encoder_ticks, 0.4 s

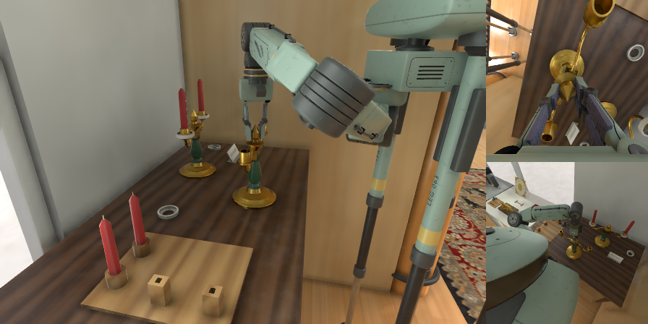R joints -59 106 59 130 -122 -102 5, 526 -57 211, 0 0 -100, 99 12 0, 26. Torso joints 612. Base. Camera 567 716 440, -1 -92 -38, -100 1 0
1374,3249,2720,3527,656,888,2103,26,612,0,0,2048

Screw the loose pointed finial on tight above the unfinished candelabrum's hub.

1376,3246,2718,3527,658,885,2509,16,613,0,0,2048
